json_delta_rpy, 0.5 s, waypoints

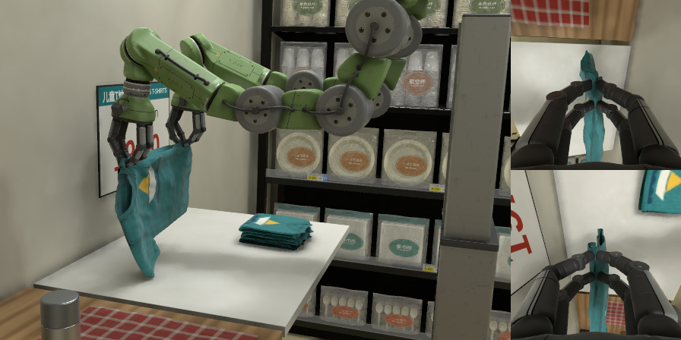R 635 -110 306, 14 -1 -99, -99 0 -14, 1, tips 18 -9 145, 18 8 144, -18 8 144, -18 -8 144. L 634 192 304, 15 0 -99, 99 0 15, 0, tips 18 7 148, 18 -9 148, -18 -8 148, -18 8 148. Base. Camera -55 1370 544, 30 -93 -19, -95 -31 3

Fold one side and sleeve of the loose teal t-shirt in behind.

{"right": {"position": {"x": -35.6, "y": -0.7, "z": -12.3}, "rotation": {"roll": 0.1, "pitch": -2.4, "yaw": 0.0}, "grip": 0.00, "thumb": {"thumb_x": 0.0, "thumb_y": 26.9, "thumb_z": -17.0}, "index": {"index_x": 0.0, "index_y": -35.2, "index_z": -24.5}, "middle": {"middle_x": 0.0, "middle_y": -35.4, "middle_z": -24.6}, "ring": {"ring_x": 0.0, "ring_y": 35.5, "ring_z": -24.3}}, "left": {"position": {"x": -35.9, "y": -0.3, "z": -11.7}, "rotation": {"roll": -0.1, "pitch": -2.3, "yaw": 0.0}, "thumb": {"thumb_x": 0.0, "thumb_y": -34.4, "thumb_z": -23.6}, "index": {"index_x": 0.0, "index_y": 45.9, "index_z": -35.6}, "middle": {"middle_x": 0.0, "middle_y": 46.3, "middle_z": -36.6}, "ring": {"ring_x": 0.0, "ring_y": -46.1, "ring_z": -36.0}}, "base": {"forward": -0.1, "left": 0.1, "turn_left": 0.0}}
